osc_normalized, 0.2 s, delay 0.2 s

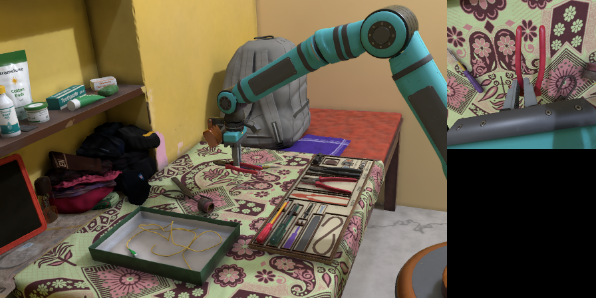R 599 -613 99, 0 0 -100, 56 83 0, 11. Base. Camera 932 830 725, -18 -91 -36, -97 23 -8

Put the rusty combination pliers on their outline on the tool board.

[-0.274, 0.231, 0.004, 0.000, 0.004, 0.037, 1.00, 0.000, 0.000, 0.000]
